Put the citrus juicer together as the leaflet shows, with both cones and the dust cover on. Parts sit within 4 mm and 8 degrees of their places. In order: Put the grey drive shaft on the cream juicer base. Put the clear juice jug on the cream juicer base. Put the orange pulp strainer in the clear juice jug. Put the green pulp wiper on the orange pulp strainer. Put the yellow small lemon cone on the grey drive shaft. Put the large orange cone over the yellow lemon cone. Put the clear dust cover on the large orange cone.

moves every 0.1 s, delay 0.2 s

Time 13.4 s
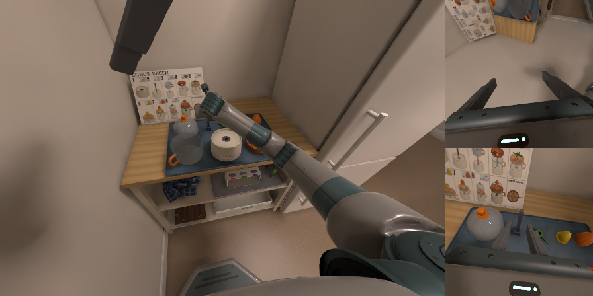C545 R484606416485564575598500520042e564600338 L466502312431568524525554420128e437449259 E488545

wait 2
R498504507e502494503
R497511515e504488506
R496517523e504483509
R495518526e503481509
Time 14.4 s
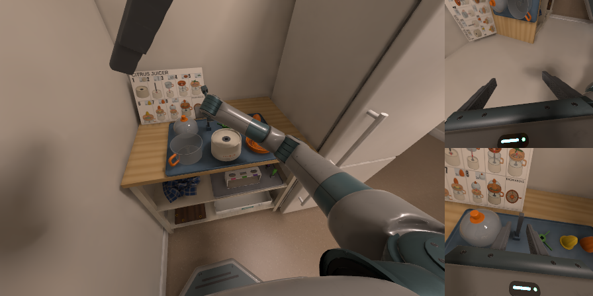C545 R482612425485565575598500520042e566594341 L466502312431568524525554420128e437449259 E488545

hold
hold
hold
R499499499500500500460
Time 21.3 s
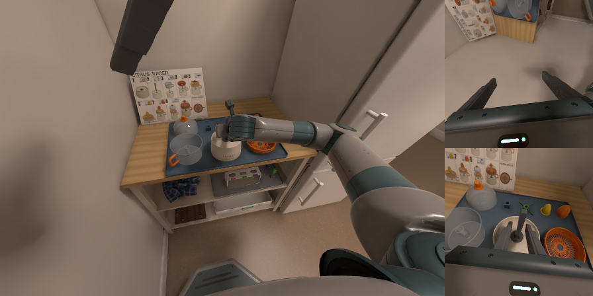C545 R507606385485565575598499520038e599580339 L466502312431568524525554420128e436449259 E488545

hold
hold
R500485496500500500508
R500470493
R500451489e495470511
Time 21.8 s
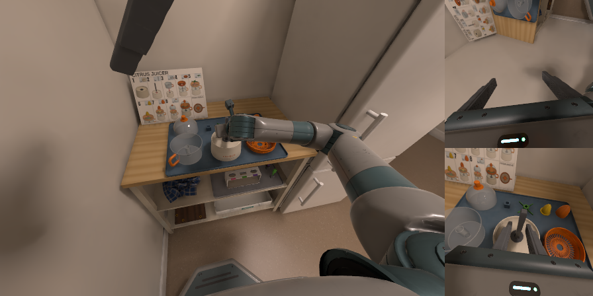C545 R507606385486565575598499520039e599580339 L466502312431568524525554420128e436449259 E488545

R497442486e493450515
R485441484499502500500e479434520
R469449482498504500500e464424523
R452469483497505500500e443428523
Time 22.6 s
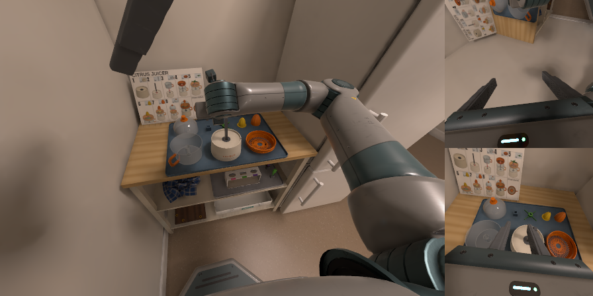C545 R489583377491567574599500513046e576543350 L466502312431568524525554420128e436449259 E488545

R445540489497506500500e432503501
R451548490497505501500
R456551491498504501500
R465545492498503501500e458523496
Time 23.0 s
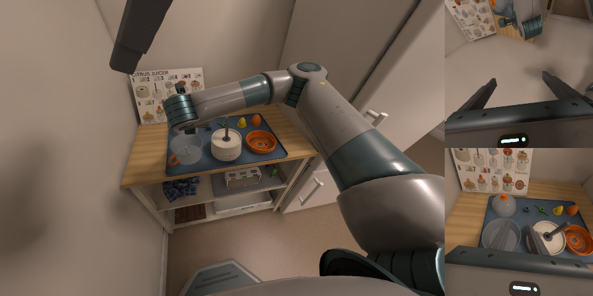C545 R472593374496569572600499506046e558538351 L466502312431568524525554420128e437449259 E488545

R474535493499502500500e469508496
R485520496e481499497
Re490497498
hold
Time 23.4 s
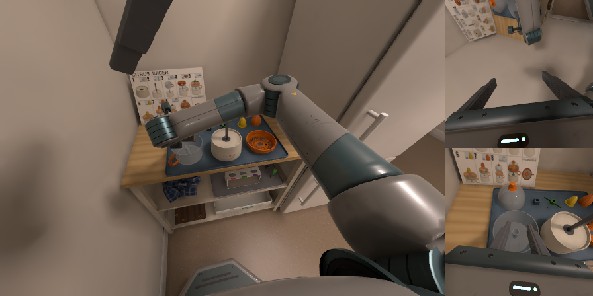C545 R461607372499571571600499502046e541545349 L466502312431568524525554420128e437449259 E488545

R500500499
hold
hold
hold
hold
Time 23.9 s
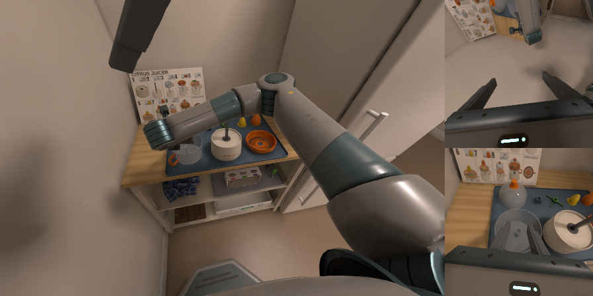C545 R460608372499571571600500502046e540544349 L466501312431568524525554420128e437449259 E488545

R501499499
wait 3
R501509502
R501519504
R501529507
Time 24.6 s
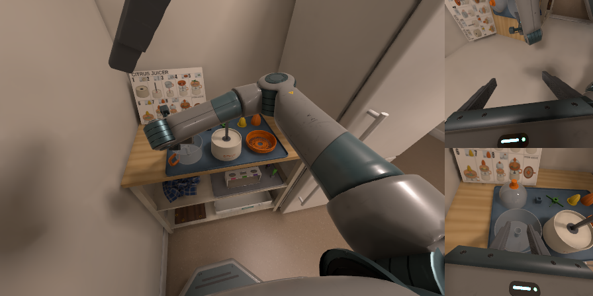C545 R460609372498571571600500503046e540545349 L466501312431568524525554420128e437449259 E488545

R502533508
R502532507
R501528506500500501500
R501518504
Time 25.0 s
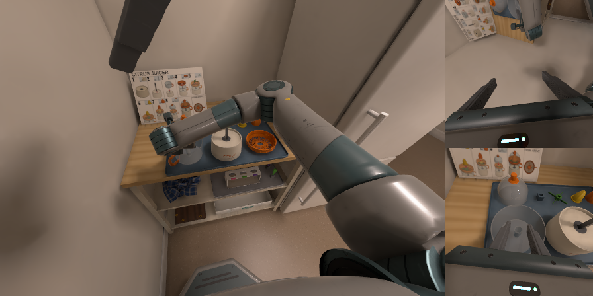C545 R461617374499571571600500502046e541550349 L466501312431568524525554420128e437449259 E488545

hold
hold
hold
hold
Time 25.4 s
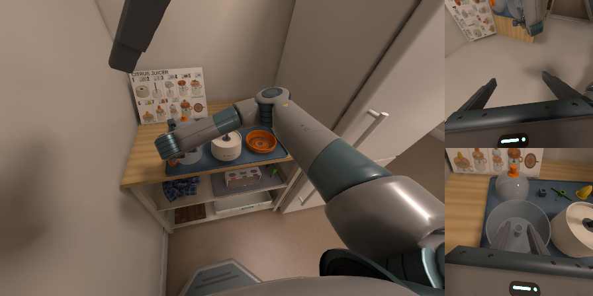C545 R461623376498571571600500502046e541555349 L466501312431568524525554420128e437449259 E488545

R500499499500500500460
R500499499500500500460
R500499499500500500460
R500499499500500500490
R500491499500499500490
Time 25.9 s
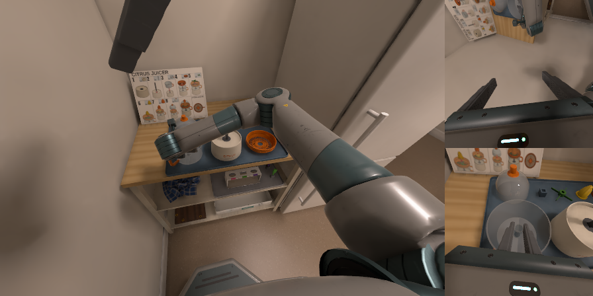C545 R461623376498571571600500502024e541555349 L466501312431568524525554420128e437449259 E488545

R500478499500498500490
R499464500500494500500
R498457500500487500500e523468504
R498455500500480500500e533464504
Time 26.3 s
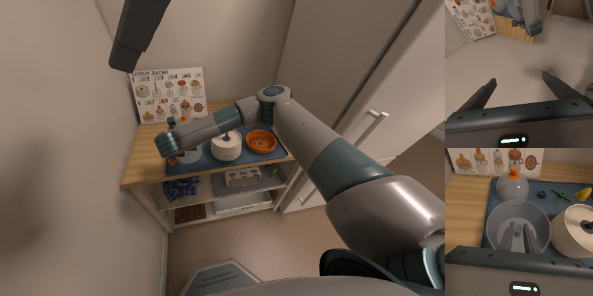C545 R461618376496571570600500505024e543552350 L466501312431568524525554420128e437449259 E488545

R498454499500476500500
R498455499500475500500
R498455499500475500500
R498455499500475500500
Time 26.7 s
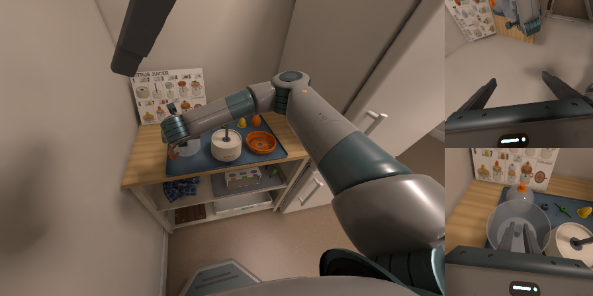C545 R460607376483571568597500525024e550544351 L466503312431568524525554420128e437449259 E488545

R497455499500475501500e542472495
R497455498500475501500
R498455498500475501500
R498455497500474500500
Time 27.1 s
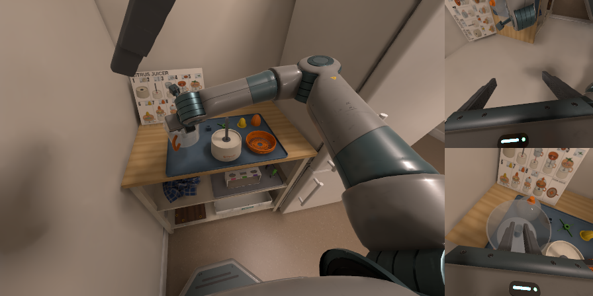C545 R459593376464571560586500551024e564534350 L466502312431568524525554420128e437449259 E488545

R499456497500474500500
R498455498500475500500e530480491
R499456497500475501500e526482491
R499455497501475501500
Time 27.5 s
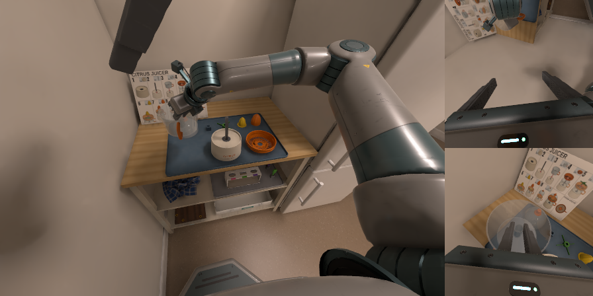C545 R459577375447572546565500576024e579524347 L466502312431568524525554420128e436449259 E488545

R499456496501475501500
R501457497501475501500
R503462497500474501500
R509470498500474500500
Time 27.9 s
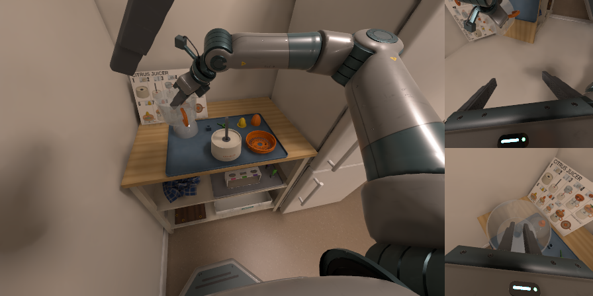C545 R459565375437571532545500589024e584521345 L466502312431568524525554420128e436449259 E488545

R515479499500474500500
R521488500500475500500
R527497501500475501500
R532505502500475501500
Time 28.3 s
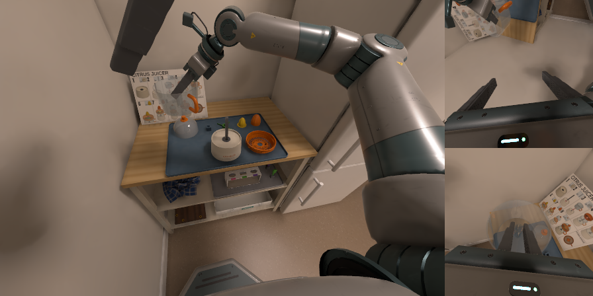C545 R463555375430571510514501599024e589525344 L466502312431568524525554420128e436449259 E488545

R535510502500474501500
R538512503501474500500
R539513503501474500500
R539514503501474500500
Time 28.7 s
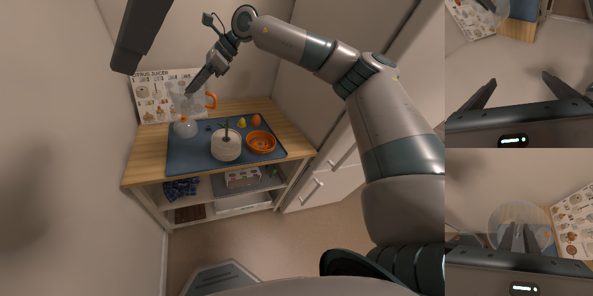C545 R472557376430571492490501599024e592532345 L466502312431568524525554420128e436449259 E488545

R539514503500475500500
R539515503500475499500
R540514504500475499500
R540514503500474499500
